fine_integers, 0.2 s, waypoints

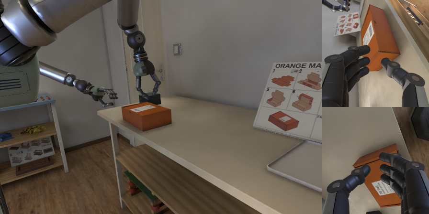R 533 -138 171, 15 -6 -99, -89 43 -16, 16, tips 0 -18 145, 23 16 146, 0 16 146, -23 16 147. L 482 179 111, 37 -87 -33, -31 22 -92, 19, tips 0 19 145, 23 -18 147, 0 -18 147, -23 -18 147. Base. Camera 56 -864 326, 57 78 -24, 80 -60 -7
53297,-13756,17134,-16096,25783,-2044,1642,0,-1818,14516,2303,1594,14640,0,1594,14631,-2303,1585,14664,48173,17917,11056,-7412,23621,-17397,1935,0,1940,14490,2303,-1826,14666,0,-1766,14669,-2303,-1817,14677,0,0,0

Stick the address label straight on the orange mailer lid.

53005,-17348,17795,-16109,25813,-2070,1643,0,-1853,14485,2303,1652,14691,0,1666,14700,-2303,1610,14674,48128,17909,11069,-7411,23621,-17392,1975,0,1982,14503,2303,-1815,14671,0,-1764,14675,-2303,-1850,14679,-9,3,0
